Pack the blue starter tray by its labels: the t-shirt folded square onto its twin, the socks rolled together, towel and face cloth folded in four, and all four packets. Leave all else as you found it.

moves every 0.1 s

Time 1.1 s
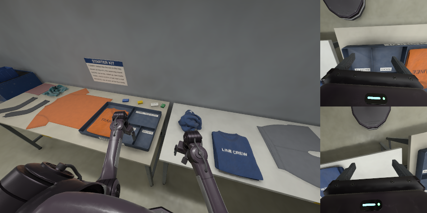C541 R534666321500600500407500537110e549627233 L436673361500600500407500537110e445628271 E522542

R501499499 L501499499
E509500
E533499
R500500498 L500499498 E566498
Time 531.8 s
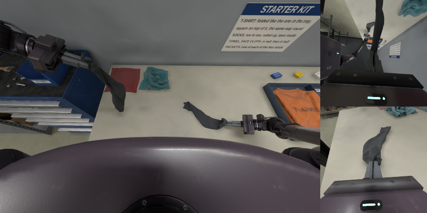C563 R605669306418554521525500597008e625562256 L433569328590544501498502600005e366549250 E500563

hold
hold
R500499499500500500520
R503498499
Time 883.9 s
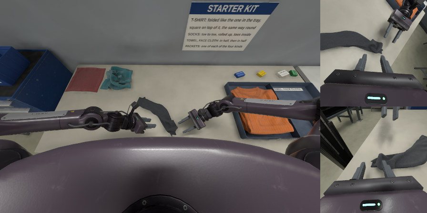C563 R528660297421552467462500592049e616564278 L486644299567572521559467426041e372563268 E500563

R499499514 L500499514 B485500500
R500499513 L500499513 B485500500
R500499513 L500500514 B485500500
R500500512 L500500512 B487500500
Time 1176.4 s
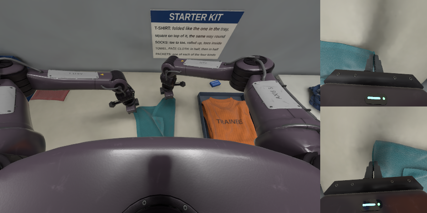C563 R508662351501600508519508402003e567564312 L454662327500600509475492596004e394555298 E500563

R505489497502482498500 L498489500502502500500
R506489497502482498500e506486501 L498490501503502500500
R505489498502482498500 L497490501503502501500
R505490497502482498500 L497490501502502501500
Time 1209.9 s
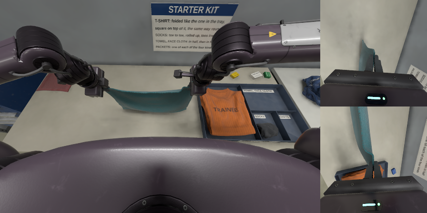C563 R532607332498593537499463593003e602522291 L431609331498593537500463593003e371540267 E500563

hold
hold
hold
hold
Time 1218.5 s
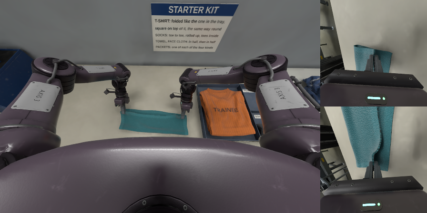C563 R534672316495585448508552585003e575562310 L433671325495585448508553585003e415564308 E500563

R501499500 L501500500
R502500501499500500500 L502501502
R503502502 L502501504499500500500
R504503503499500500500 L503502505
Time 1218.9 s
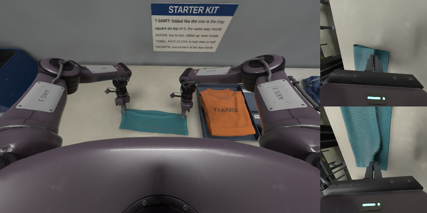C563 R534672317495585447508553584003e574563310 L434672326495585447508553584003e418565309 E500563

R504503504498500501500 L503503506498500500500
R503502504 L503502506e526507505
R502502503499500500500 L503501504e521504505
R502501501 L502500503500500501500e517503502
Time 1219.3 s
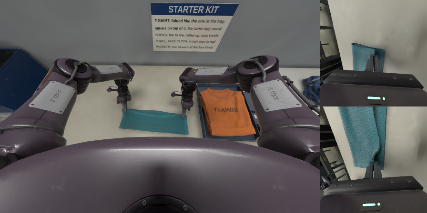C563 R535673319494584445508555583003e571564311 L435673329495584445508555583003e425567310 E500563

R501500499
hold
hold
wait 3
L499499496
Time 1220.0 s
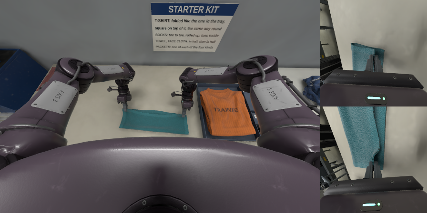C563 R536673320495584445508555583003e571564311 L435673330494584446508555583003e427567311 E500563

R500499498 L499498495
hold
hold
hold
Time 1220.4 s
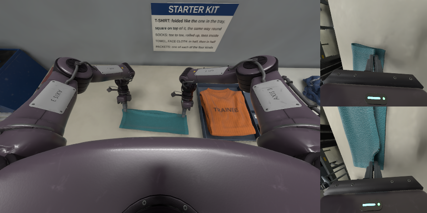C563 R536673320495584445508555583003e571564311 L435673329494584446508555583003e426566310 E500563

R501499502 L500500500
R501500505500500500513 L500500503500500500513
R501499506 L501499504
R501498505500500500525 L501498504500500500525
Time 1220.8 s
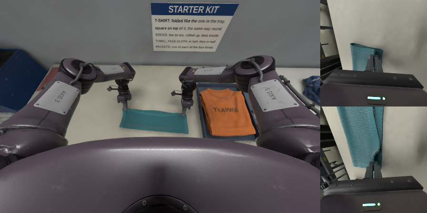C563 R536673322494584445508555583003e570564311 L435673331495584446508555583003e429567311 E500563

R501497504 L500497502
R500497501 L500496500
R500497499
hold
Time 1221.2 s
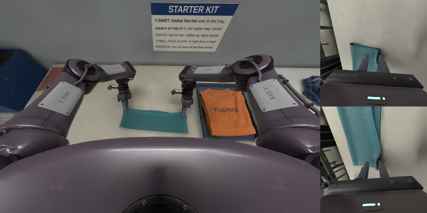C563 R536673323494584445508555583028e569564312 L435673333495584446508555583028e431568311 E500563

L500498497
hold
hold
hold
R501493508501500500500 L501492506501500500500
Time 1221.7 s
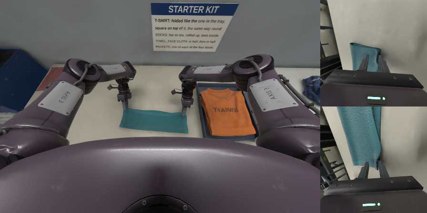C563 R536672323494584445508555583028e569564312 L435672333494584446508555583028e431568311 E500563

R503485517503500499506 L503485516503500499506e514492503
R503478522506500499500 L503478521506500499500
R502476520507502499512 L501475519507500500500
R499476511507507496500 L497476509507499499500
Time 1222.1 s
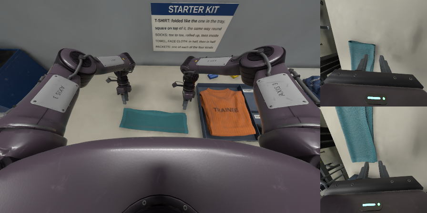C563 R537663333495588453511547587030e570557312 L436663343495588453509547588034e431561312 E500563

R495477501507511494517 L493478499507500498500
R490478495507514493500 L488480494508500498500
R487479494507515493505 L485482492508499499503
R484481494507514494500 L483483492508499499500
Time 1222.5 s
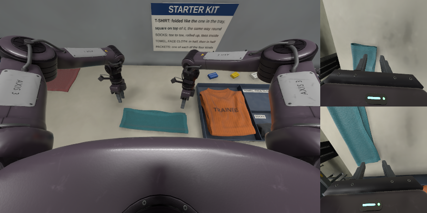C563 R532654332496593464534535587050e579551310 L431655341497593464509536593037e412549309 E500563

R482483494507514494505 L481484492507500498500
R481485493507514493500 L480486491507500498500
R481488492507514493505 L481487491508499498503
R481491492507514493500e491493504 L484488491508499498500
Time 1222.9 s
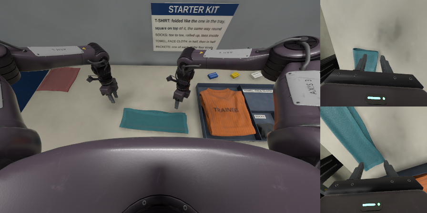C563 R524648329499597475555521581060e581549309 L422649338501597475509525597040e395543299 E500563

R482494492507515494500e488489504 L486489492507500499500
R483497493506516496500 L488490492506500500500
R484499493504517498505 L490491493506500500500
R485501492503517498500 L492491493505500500500
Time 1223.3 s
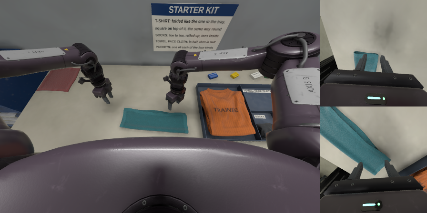C563 R516648327500599483574512566065e578548311 L417646335501599485509515598040e386540290 E500563

R485500492503517498500 L492490493505500501500
R484500491503517499500 L491491492505500501500
R484500491503517499506 L492492492505500500500
R484501490503516499500 L492492492505500500500
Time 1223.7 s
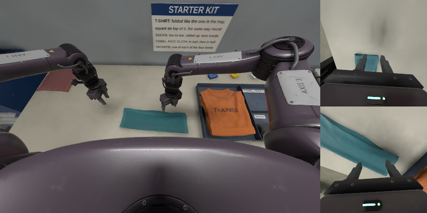C563 R509648323498599488589507545071e576550312 L413642332501600492509508599040e379539282 E500563

R483501491504516499500 L493492492505500501500
R483502491504517499500 L494492493505500501500
R484503490503517498505 L494493493505500500500
R483503490503517498500 L495494492505500500500
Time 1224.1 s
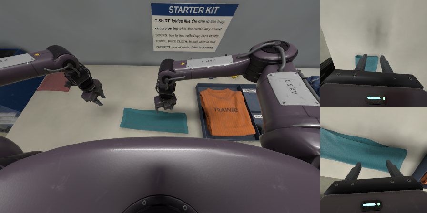C563 R501649320498600493598503522076e571554313 L410639330500600500509500600040e374540273 E500563

R483504489503517499500 L495495492505500500500
R483506489504517499500e482506503 L496496492505500501500
R483506489504516499504e478500504 L497496492505500501500
R486505491503513499500 L498497494504500500500
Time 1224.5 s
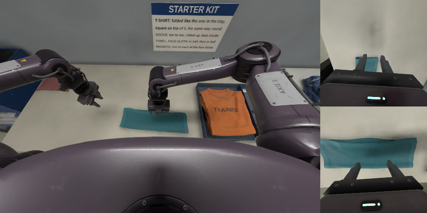C563 R493651315499600499600501497080e563555314 L408637327499600508509492599040e371541265 E500563

R491503493502510499500 L499498496503500500500
R496501496 L501498497
hold
hold
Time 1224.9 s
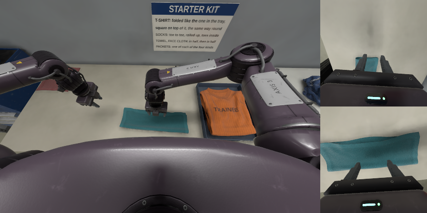C563 R492652314500600500600500491080e560556315 L408637326499600509509491599040e370542262 E500563

R501500499
hold
hold
L501500499
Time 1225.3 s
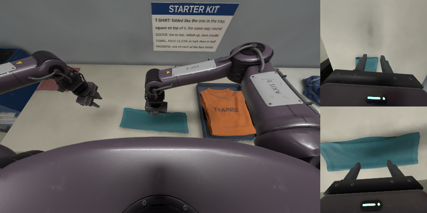C563 R491652314500600500600500491080e560556315 L408637326499600509509491599040e370542262 E500563

L501500500
hold
hold
hold
R499505499
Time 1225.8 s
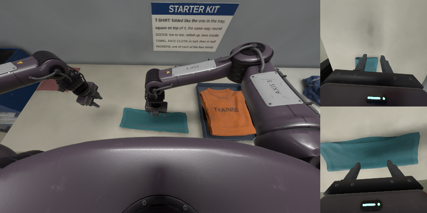C563 R491652314500600500600500491080e560556315 L408637326499600509509491599040e370542262 E500563

R496511498
R494518498
R493523499500499500500
R494526498500498500500
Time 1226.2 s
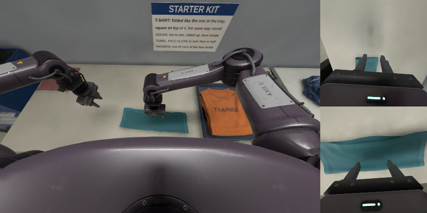C563 R489659314500600500600500491080e556561314 L408637326499600509509491599040e370542263 E500563

R496527499500499501497
R498527499
R499525499
R499520499501499500497
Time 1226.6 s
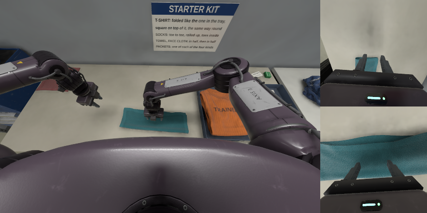C563 R487671314500600499600500492080e553567313 L408637326499600509509491599040e370542263 E500563

R500514499501499500497
R501507499
R501502499
hold
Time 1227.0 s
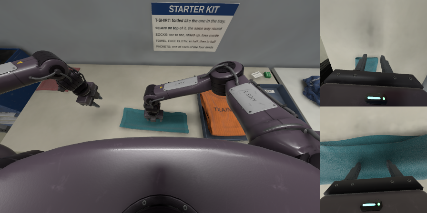C563 R487676314500600500600500493077e552570312 L408637326499600509509491599040e370542263 E500563

hold
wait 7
R501501500
R501502500
R501502499
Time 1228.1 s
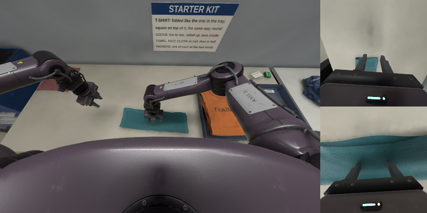C563 R487676314500600500600500493077e551570312 L408637326499600509509491599040e370542263 E500563

R501502498
hold
hold
R501501499
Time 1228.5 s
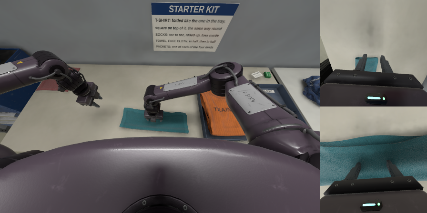C563 R487677314500600500600500493077e551570312 L408637326499600509509491599040e370542263 E500563

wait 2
R501501499
hold
R501501499500500500494
hold
R501502499
hold
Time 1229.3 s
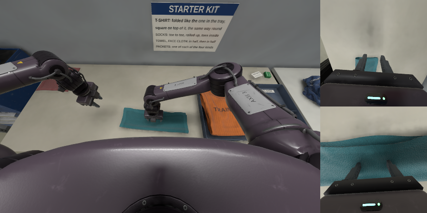C563 R487677314500600500600500493076e551571312 L408637326499600509509491599040e370542263 E500563

hold
hold
R502501499500500500494
hold
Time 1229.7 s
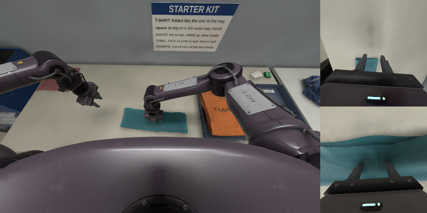C563 R487677314500600500600500493066e551571312 L408637326499600509509491599040e370542263 E500563

R502502499
hold
R502502499500500500494
hold
R501501499
hold
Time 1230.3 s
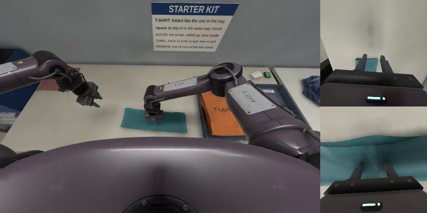C563 R487677314500600500600500493060e551571312 L408637326499600509509491599040e370542263 E500563

R502502499500500500493
hold
hold
hold
R502502499500500500494
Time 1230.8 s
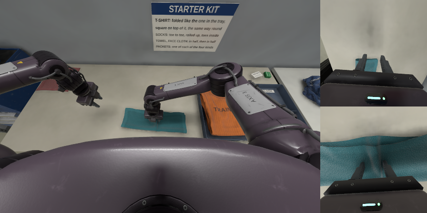C563 R487677314500600500600500493054e551571312 L408637326499600509509491599040e370542263 E500563

hold
hold
hold
R502502499500500500493
hold
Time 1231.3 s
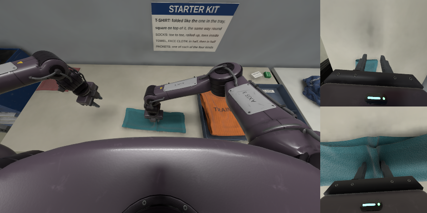C563 R487677314500600500600500493042e551571312 L408637326499600509509491599040e370542263 E500563

hold
hold
R501502499500500500494
hold
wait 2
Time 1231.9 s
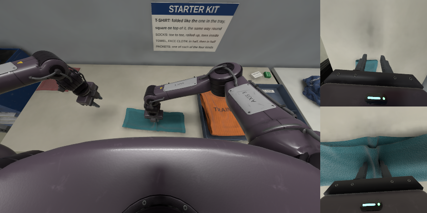C563 R487677314500600500600500493037e551571312 L408637327499600509509491599040e370542263 E500563

R502501499500500500493 L501499499
hold
R501502499
hold
R501502499500501500493
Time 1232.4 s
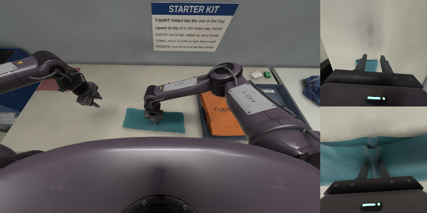C563 R487677314500600500600500493030e551571312 L408637326499600509509491599040e370542263 E500563

hold
R501502499500500500500
hold
R501502499500500500492
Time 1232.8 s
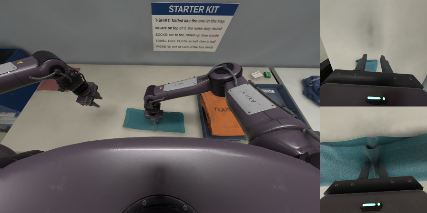C563 R487677314500600500600500493020e551571312 L408637327499600509509491599040e370542263 E500563

hold
hold
hold
R500502499500500500493
hold
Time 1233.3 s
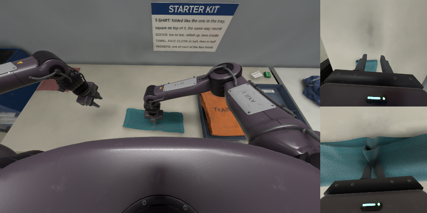C563 R487677314500600500600500493014e551571312 L408637327499600509509491599040e370542263 E500563

hold
hold
R501502499500500501493
R501502499500500501493
R500502499500500500495
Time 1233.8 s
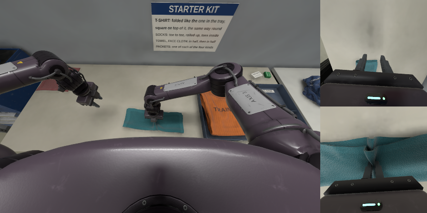C563 R487677314500600500600500493009e551571312 L408637327499600509509491599040e370542263 E500563

R500502499500500500495
R501502499500500500495
hold
hold
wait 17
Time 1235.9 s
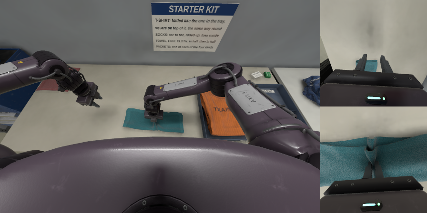C563 R487677314500600500600500493008e551571312 L408637327499600509509491599040e370542263 E500563

R500497499
R501492499
R501486499
R501481499
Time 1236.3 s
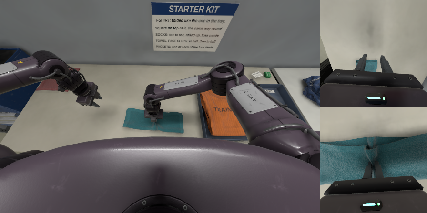C563 R487674314500600500600500493008e552569312 L408637326499600509509491599040e370542262 E500563

R501478499
R501478498
R501478499
R501480499
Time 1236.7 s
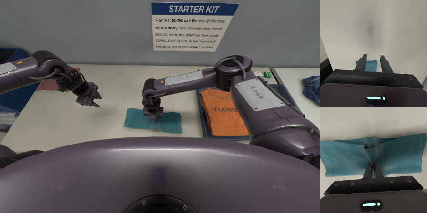C563 R487665314500600500600500493008e554564314 L408637326499600509509491599040e370542263 E500563

R501483499
R501488498
R501493499
hold
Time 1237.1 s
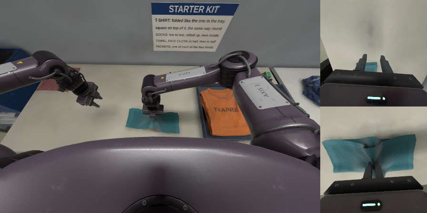C563 R487660314500600500600500493008e555562314 L408637326499600509509491599040e370542263 E500563

hold
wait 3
R501500498
hold
hold
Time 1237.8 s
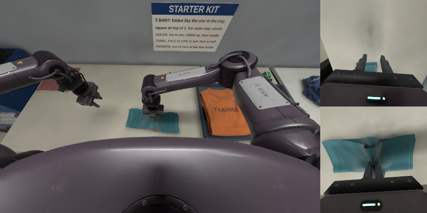C563 R487660314500600500600500493008e555562314 L408637326499600509509491599040e370542263 E500563

hold
hold
R501495499e498493500 L501495499e500497501
R501487499e498485500 L501487499e500489501
R500479499e499480500 L501479498e500481502
